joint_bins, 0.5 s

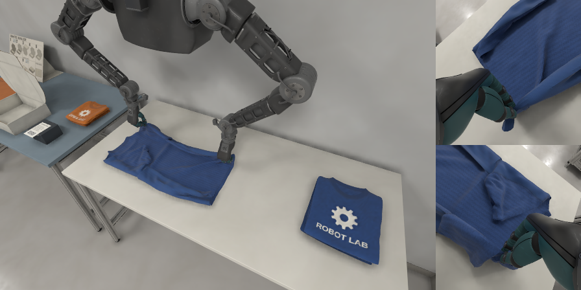R joints -3 62 -93 111 -13 -50 101, -25 -254 909, -54 2 -84, 84 -1 -55, 0, tips 16 39 125, 22 53 126, 3 47 125, -13 46 122. L joints -10 59 -86 106 -15 -48 98, -27 258 887, -53 0 -85, -85 1 53, 0, tips 16 -39 125, 21 -53 126, 7 -50 125, -12 -47 122. Torso joints 687. Base. Camera 725 602 1745, -64 -34 -69, -46 89 0

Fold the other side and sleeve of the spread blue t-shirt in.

161 123 120 119 206 135 80 1 128 128 128 128 128 128 128 128 128 128 128 128 157 124 122 122 206 129 76 0 128 128 128 128 128 128 128 128 128 128 128 128 128 128 128 128
